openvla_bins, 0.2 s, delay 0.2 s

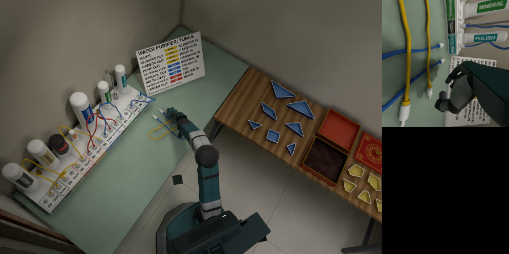R -81 -86 1760, 28 -17 95, -85 -49 16, 14, tips 17 26 106, 17 67 107, 6 43 74. Base. Camera 1580, 11 -45 -89

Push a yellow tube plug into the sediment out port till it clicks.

129 129 133 128 127 130 37 128 128 128 128 128 128 128 128 128 128 128 128
